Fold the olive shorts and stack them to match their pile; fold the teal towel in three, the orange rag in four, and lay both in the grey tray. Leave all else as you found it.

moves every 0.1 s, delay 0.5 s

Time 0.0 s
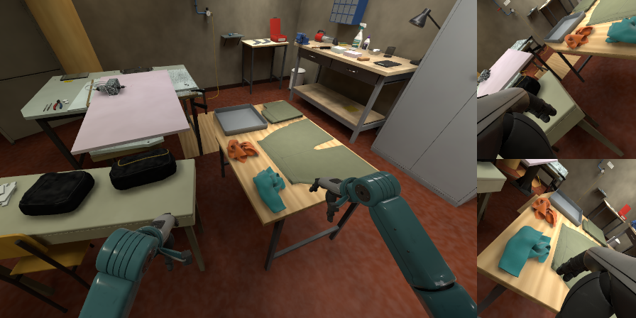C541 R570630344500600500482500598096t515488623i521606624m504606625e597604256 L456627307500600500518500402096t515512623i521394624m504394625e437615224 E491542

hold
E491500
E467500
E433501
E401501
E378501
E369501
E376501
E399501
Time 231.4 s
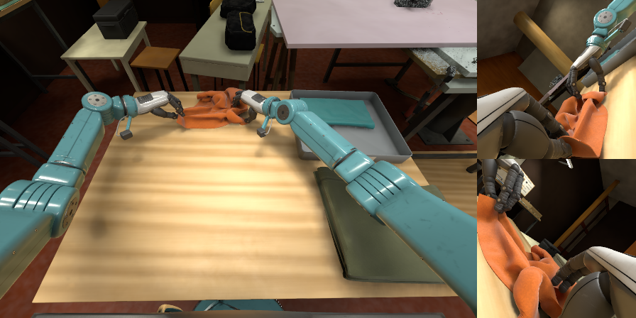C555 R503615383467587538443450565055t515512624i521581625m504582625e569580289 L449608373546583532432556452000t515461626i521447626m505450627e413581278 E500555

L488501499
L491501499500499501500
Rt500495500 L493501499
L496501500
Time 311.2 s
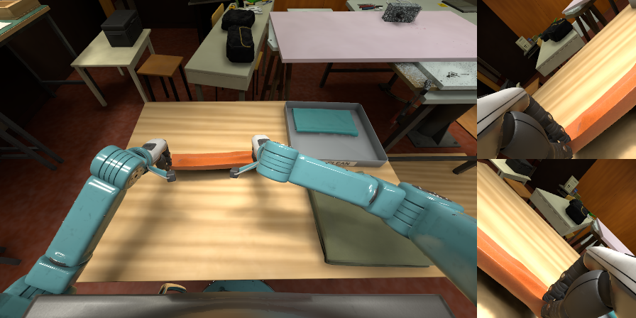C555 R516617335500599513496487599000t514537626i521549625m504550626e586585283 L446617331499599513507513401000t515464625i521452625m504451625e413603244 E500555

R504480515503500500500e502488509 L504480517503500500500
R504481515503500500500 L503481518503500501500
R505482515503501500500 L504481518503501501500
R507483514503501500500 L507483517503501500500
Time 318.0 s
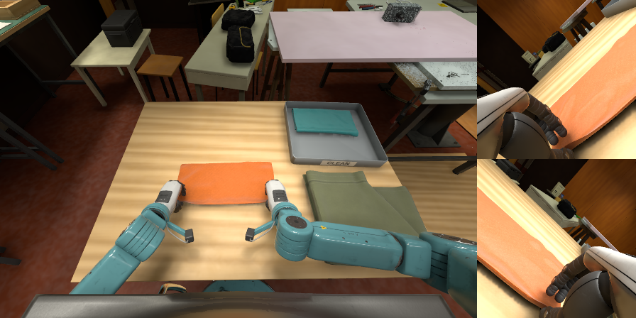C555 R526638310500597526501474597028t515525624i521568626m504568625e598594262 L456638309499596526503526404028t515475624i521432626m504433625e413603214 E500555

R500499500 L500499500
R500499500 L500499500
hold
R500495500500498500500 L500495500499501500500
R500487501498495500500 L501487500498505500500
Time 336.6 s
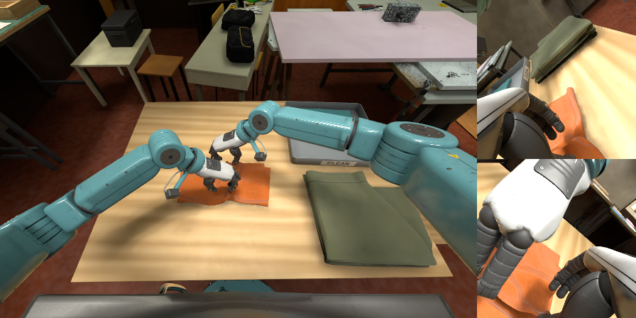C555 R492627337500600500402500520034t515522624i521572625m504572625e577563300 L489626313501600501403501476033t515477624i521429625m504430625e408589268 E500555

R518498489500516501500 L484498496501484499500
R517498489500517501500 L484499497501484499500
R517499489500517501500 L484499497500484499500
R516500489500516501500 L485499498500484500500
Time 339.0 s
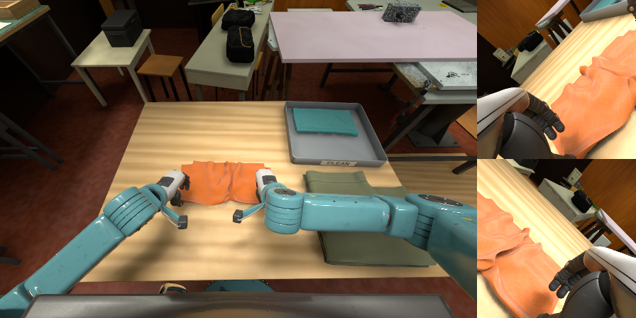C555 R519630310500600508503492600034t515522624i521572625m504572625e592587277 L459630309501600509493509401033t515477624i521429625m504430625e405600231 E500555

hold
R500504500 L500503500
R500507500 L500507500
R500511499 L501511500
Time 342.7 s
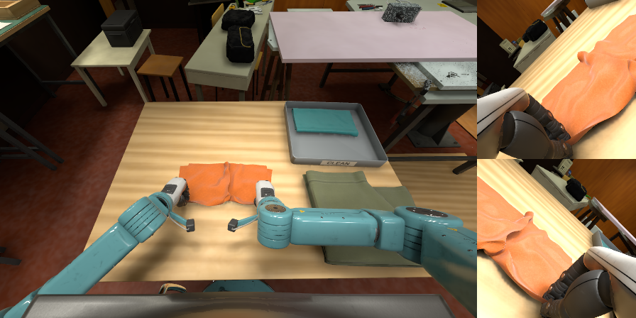C555 R519639308501600509509491599000t516538626i521550626m508551626e590592273 L459639309500600509498509400000t516462625i522449626m506452626e407601228 E500555

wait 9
R502496502500499500500 L499496501
R503490504 L498490503
R504482507500499500500e505490508 L497483506500499500500
R505478509500499500500 L497478507500498500500
R506477511500498500500 L498476509501498500500e499498514
R506477512501498499500 L498477510e498499515
R505477513502499499500 L497478512502500500500
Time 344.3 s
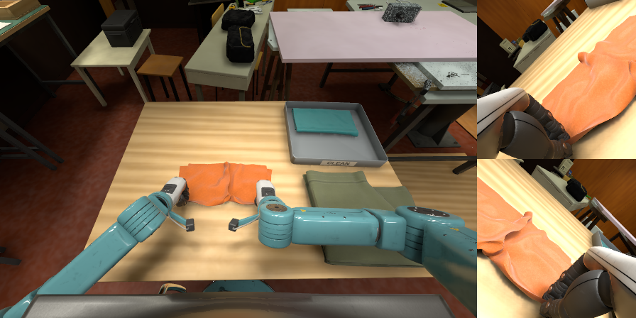C555 R519637308500600509508491599000t517538626i522550626m509551626e591591274 L458637309500600509498509400000t516462625i521449626m506452626e407601229 E500555

R504478514502499500500 L498478513502500500500
R505479515502499500500 L498478514502499500500
R505479516502499500500 L499479515
R504479516502499500500 L499480515502499500500
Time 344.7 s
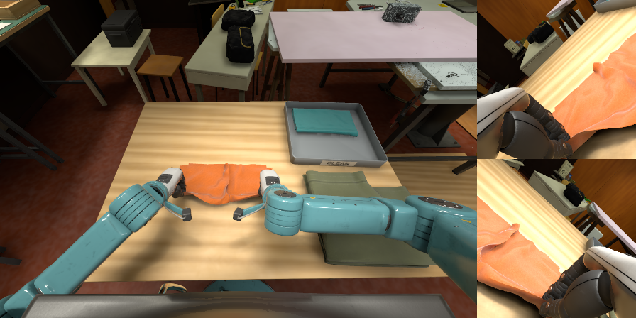C555 R521628313501600510506490599000t517538626i522550626m509551626e593586278 L457628313500600510501510400000t516462625i521449626m506452626e406601234 E500555

R504480516502499500500e504487510 L499480516
R503480517502499500500e503486510 L499480516502500500500
R503481518502499500500 L499481517503499500500
R502481518502499500500 L499481517503499500500
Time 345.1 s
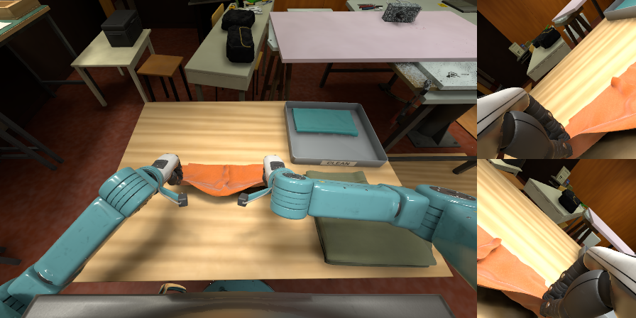C555 R523619319501599513504487599000t517538626i522550626m509551626e595582281 L456619319500599512501512401000t516462625i521449626m506452626e407600241 E500555

R501482519503499500500 L499481518502499500500
R500482520 L500482519502500500500
R500483520502500500500 L500483519503500500500
R501483520503500500500 L500484519503499500500
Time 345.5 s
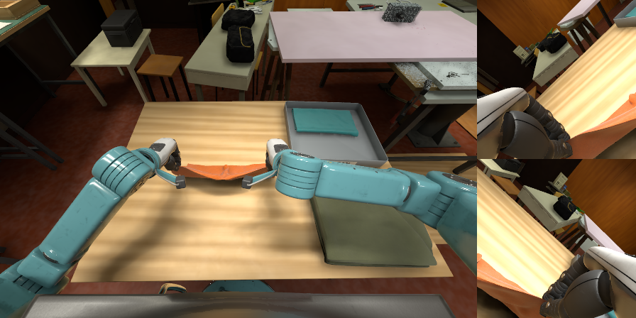C555 R525609327500599516503484599000t517538626i522550626m509551626e596577284 L456610327500599516502516401000t516462625i521449626m506452626e409599249 E500555

R501485520503499500500 L500484520503499500500
R501485521503499500500 L500485521503500500500
R501486522503500500500e498489508 L500487521503500500500
R500489520503500500500 L500489520503500500500
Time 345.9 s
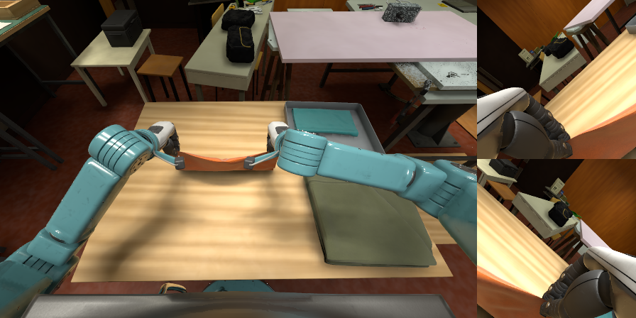C555 R525602336500598519502481598000t516538626i522550626m509551626e595573288 L456602335500598520503520402000t516462625i521449626m506452626e411598257 E500555

R500491518503500500500 L500491518503500500500
R500493515 L500493514
R500495511502500500500 L500495510502500500500
R500497505 L500497505
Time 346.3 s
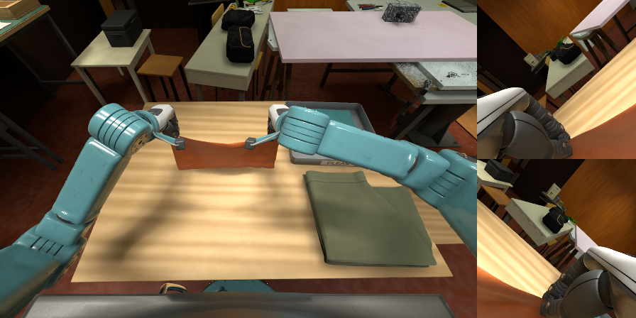C555 R525596345500597523502477597000t516538626i522550626m509551626e595569290 L455596344499597523503523403000t516462625i521449626m506452626e414595264 E500555

L500499502
hold
hold
hold
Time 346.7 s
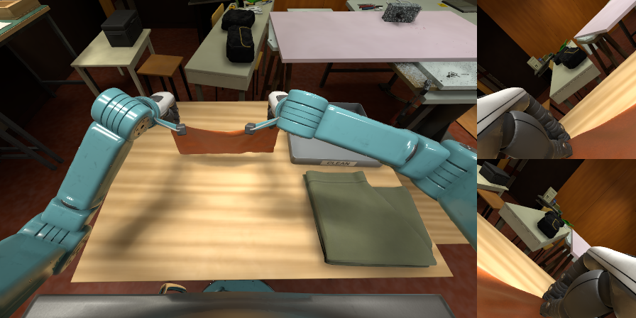C555 R525593350500597525502475597000t516538626i522550626m509551626e594567292 L455593349499597526503526403000t516462625i521449626m506452626e415593268 E500555

hold
hold
hold
hold
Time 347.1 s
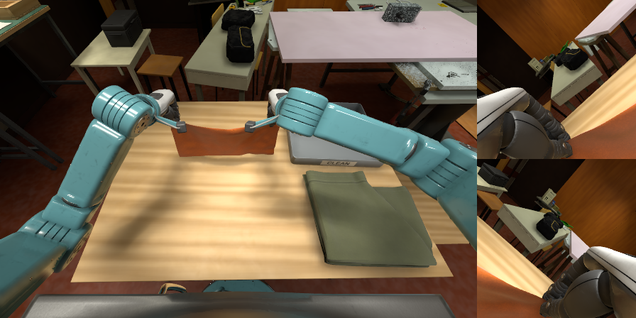C555 R525593351500597526502474596000t516538626i522550626m509551626e594567292 L455593350499596526503526404000t516462625i521449626m506452626e415593268 E500555

hold
hold
hold
hold
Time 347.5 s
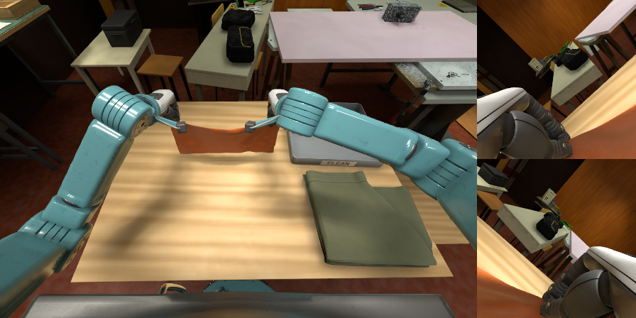C555 R525593350500597526502474596000t516538626i522550626m509551626e594567292 L455593350499596526503526404000t516462625i521449626m506452626e415593268 E500555

hold
hold
hold
hold
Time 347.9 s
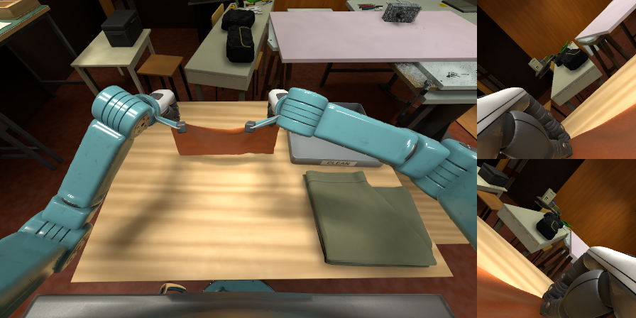C555 R525593350500597526502474597000t516538626i522550626m509551626e594567292 L455593349499596526503526404000t516462625i521449626m506452626e415593268 E500555

hold
hold
hold
hold
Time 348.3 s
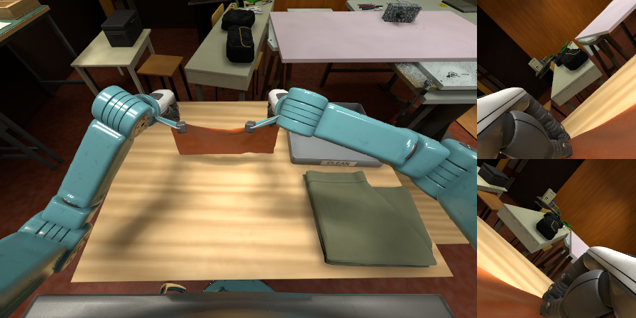C555 R525593350500597526502474597000t516538626i522550626m509551626e594567292 L455593349499596526503526404000t516462625i521449626m506452626e415593268 E500555

hold
hold
hold
R501500501 L499500500
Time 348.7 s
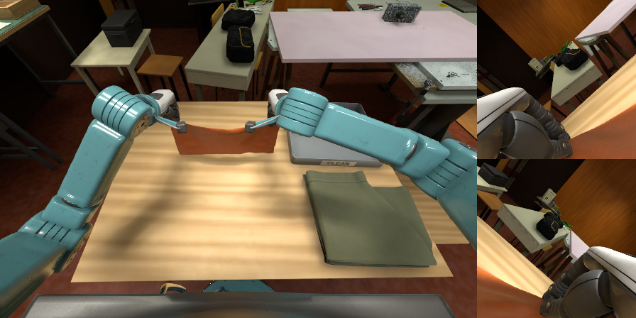C555 R525593350500597526502474597000t516538626i522550626m509551626e594567292 L455593349499596526503526404000t516462625i521449626m506452626e415593268 E500555

R502500501
R502500500 L498500500
R502500499
L498500500
R501500500 L498500500
R501500500
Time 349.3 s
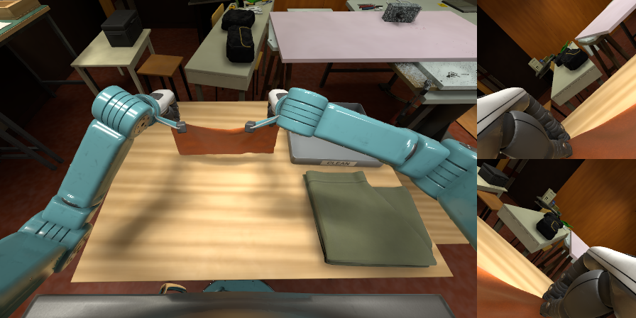C555 R525593351500597526502474597000t516538626i522550626m509551626e594567292 L455593350499596526503526404000t516462625i521449626m506452626e415593268 E500555

hold
hold
hold
hold
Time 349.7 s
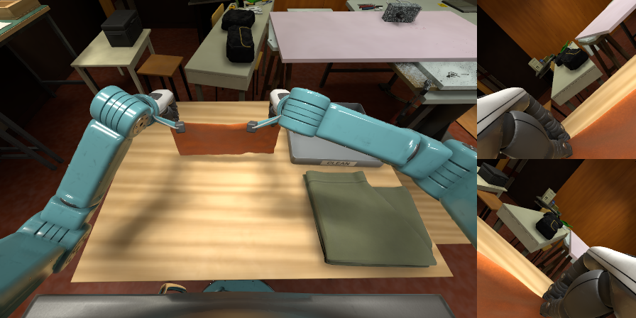C555 R526593351500597526502474596000t516538626i522550626m509551626e594567292 L454593350499596526503526404000t516462625i521449626m506452626e414593268 E500555

hold
hold
hold
hold
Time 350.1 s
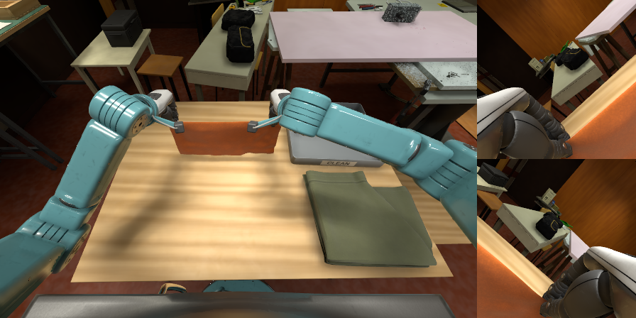C555 R526593351500597526502474597000t516538626i522550626m509551626e595567292 L454593349499596526503526404000t516462625i521449626m506452626e414593268 E500555

R500504498 L500504497
R500508495 L500509494
R500513491 L500513491
R499515488 L500515489e494505487
R500516487 L501516486e493505485
R500515485 L500515485
R500513484 L500513484
R500513483 L500512483
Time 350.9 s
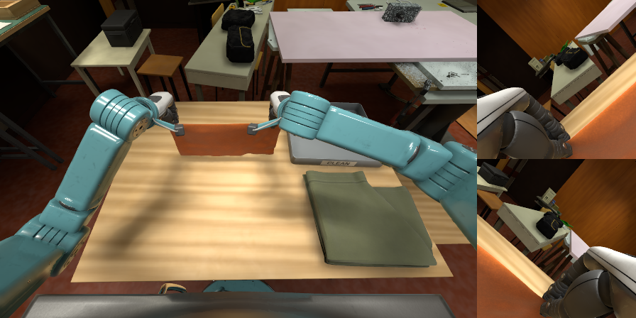C555 R526595349500597526502474597000t516538626i522550626m509551626e595569290 L454595348499596526503526404000t516462625i521449626m506452626e414595265 E500555

R500513483e503505494 L501512483
R500512482 L500512482
R500512482 L500512482
R500513482 L500513482
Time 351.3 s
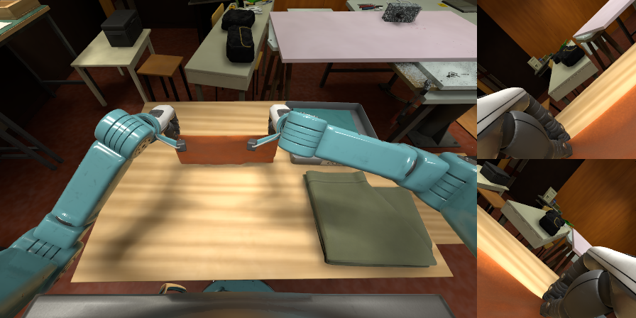C555 R526602343500596526502474596000t516538626i522550626m509551626e596573287 L454602342499596526503526404000t516462625i521449626m506452626e411597258 E500555

R500513483 L500513483499500500500
R500513484 L500513484
R500514485 L499514484
R500515485 L500515485
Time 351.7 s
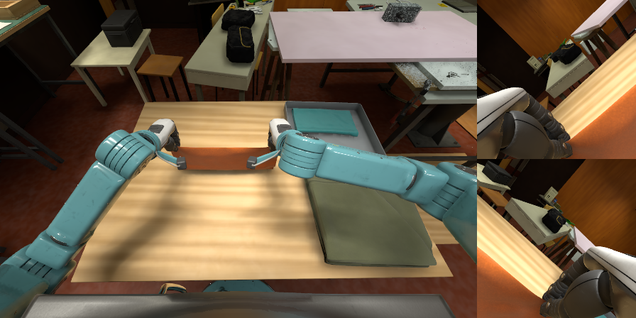C555 R526607336500596526502474596000t516538626i522550626m509551626e598576284 L455607335499596526503526404000t516462625i521449626m506452626e409599250 E500555

R500515485 L500516486
R500516486e501505494 L500516486
R500517486 L500516486
R500517487 L500516486
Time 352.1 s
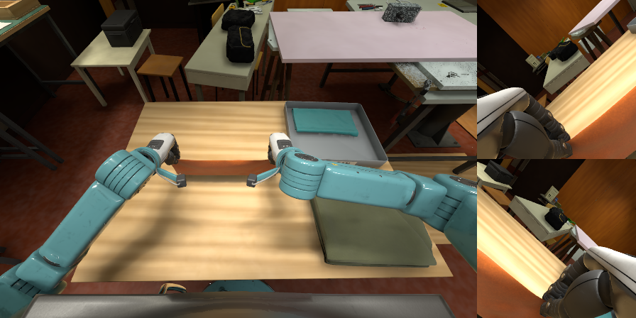C555 R526613329500596526502474596000t516538626i522550626m509551626e599579281 L455613328499597526503526403000t516462625i521449626m506452626e408600242 E500555

R500517487 L500517487
R500517488 L500517488
R500517488 L500518488e496498486
R500518488 L500518488
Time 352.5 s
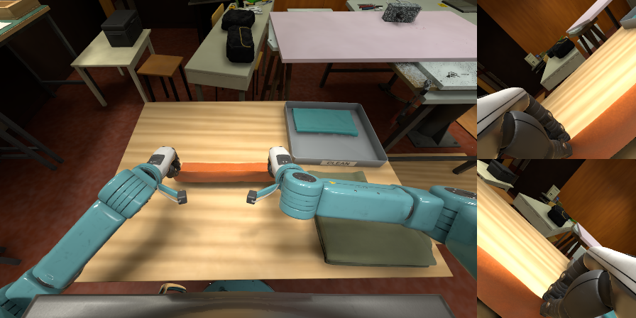C555 R526619323500596526502474596000t516538626i522550626m509551626e599582278 L455619321499597526503526403000t516462625i521449626m506452626e406601234 E500555

R500518489 L500518489
R500518490 L500518490
R500517491e499504495 L500517491
R500515492 L500515492
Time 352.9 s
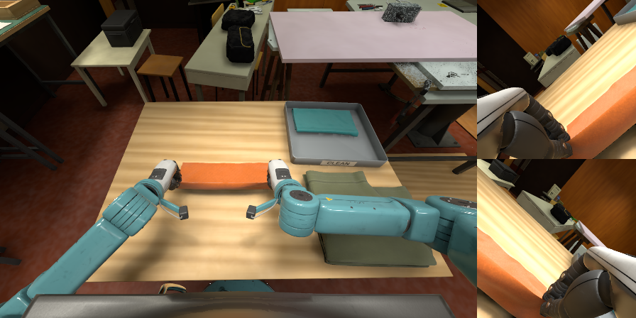C555 R526626317500597526502474597000t516538626i522550626m509551626e599586274 L455626316499597526503526403000t516462625i521449626m506452626e405600228 E500555

R500511494 L500511494
R500508495 L500509495
R500505498
hold
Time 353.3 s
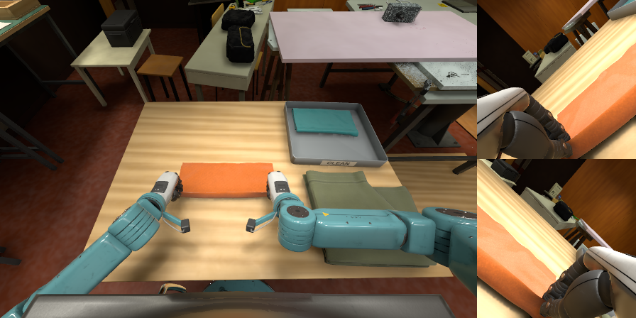C555 R527634313500597526502474597000t516538626i522550626m509551626e599588270 L455634311499597526503526403000t516462625i521449626m506452626e405600222 E500555

R500500500
hold
hold
hold
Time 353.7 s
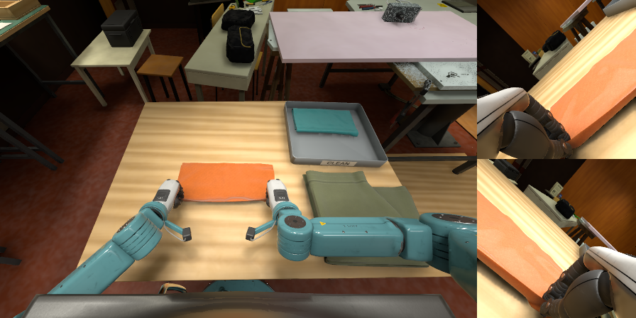C555 R527638310500597526502474597000t516538626i522550626m509551626e599589269 L455638309499597526503526403000t516461625i521449626m506452626e405600219 E500555

R500499500t502531485i498483492m496491494 Lt503470486i498517492m499507495
Rt500506496i500503499m496507499 L500499500t500495496i500495499m498487500
R500498500t499478500i500528502m497526500 L500498500t499521500i500472502m499471501
R500498501t500471500i501531500m499528501 L500498500t500529500i500466500m500468500
R500498501t500470500i500528499m499521500 L500498500t500531500i500473499m500478499
R500497500t500485499m499513499 L500496500t500516499i500489498m500488499
R500490500498497500500t500495499m500506499 L500490500499503500500i500498499
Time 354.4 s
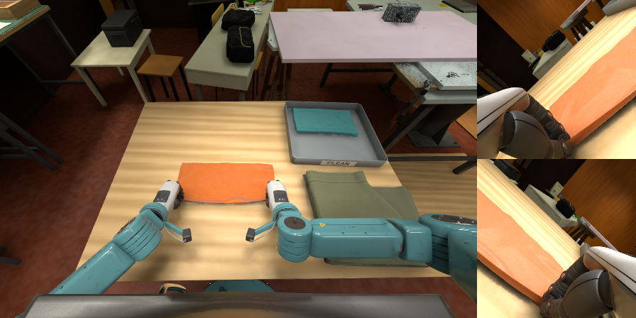C555 R527638310500597526502474597000t516538625i520551626m506552626e599589269 L455638309499597526503526403000t516461625i521448626m505451626e405600219 E500555

R500483501497493499500 L500483500498507500500
R499480503496489499500 L501480500496511501500
R497482505495486500500 L503481500495514501500
R495485508496485500500e513479512 L506486500496515501500
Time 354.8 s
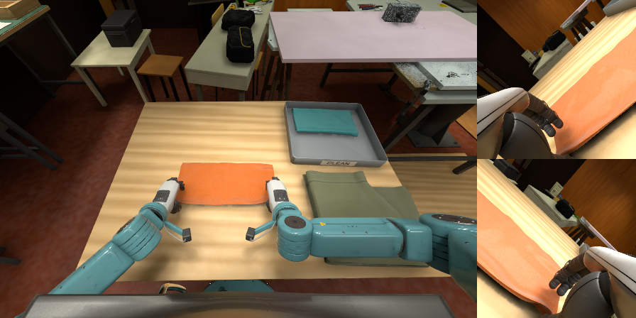C555 R527637311500597526502474596057t515510625i521583625m504581626e599589269 L455637309499597525503525403058t515489624i521415626m504419625e405600220 E500555

R493489510497484499500 L508490501497515501500
R491493513497484498500 L511493501497516501500
R490494516497484499500 L514493502497516501500
R488495518497484499500 L515494503497516501500
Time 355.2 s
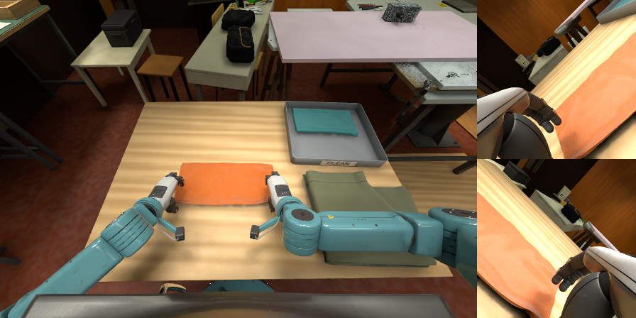C555 R526631311498598522490478597061t515509624i521585625m504584626e604583272 L456631309501598522492522403060t515491624i521416625m504416625e398596225 E500555

R487495519498484499500 L516495503497516501500
R485495519498484499500 L516496503497515501500
R485496519497484499500 L517497503497515500500
R485497518497484499500e492482519 L517497503498516500500
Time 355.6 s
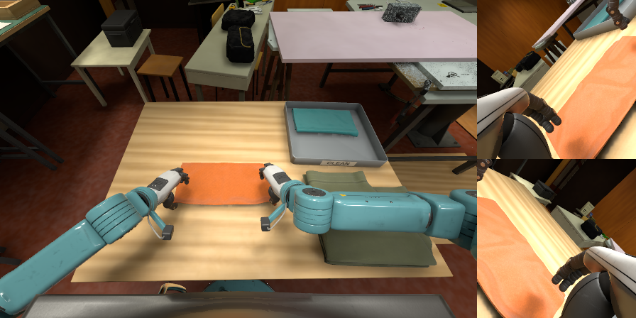C555 R523627316496599516467483593061t515509624i521585625m504584626e606576278 L459627309504599516469517406061t515491624i521416625m504416625e393592233 E500555

R485498516497484500500e491482518 L517498503498516501500
R485499513498484499500e490483516 L516499502498515501500
R486500511498484499500 L514500502498515501500
R486501509499484499500 L513501502498516501500
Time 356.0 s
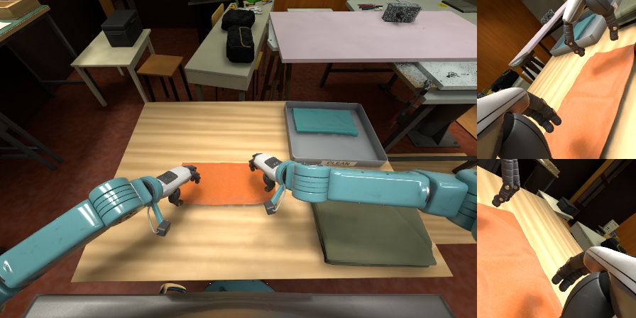C555 R517625323495599512446487583061t515509624i521585625m504584626e604570284 L466624310505599511449512415061t515491624i521416625m504416625e393590243 E500555

R486502509499484499500 L513502503499516501500
R486503508499484498500 L514503503499516501500
R486504508499484498500 L513504502499516502500
R486505508499484499500 L513505502499516502500
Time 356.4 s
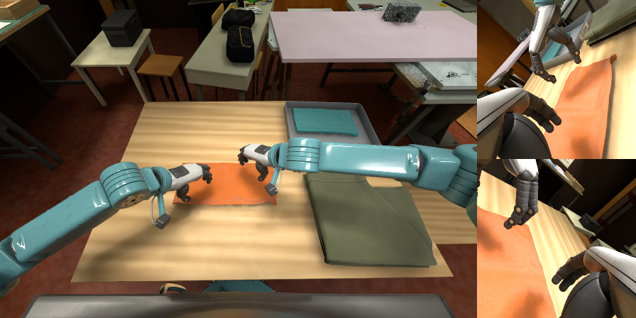C555 R510624329494600506428492569061t515509624i521585625m504584626e599563291 L473624311506600507431509428061t515491624i521416625m504416625e394588251 E500555

R486506508499484499500 L513506502499516501500
R487507507500484498500 L513507503499516501500
R486508507500484498500 L512508503499516502500
R485509506499484498500 L512509502499516502500
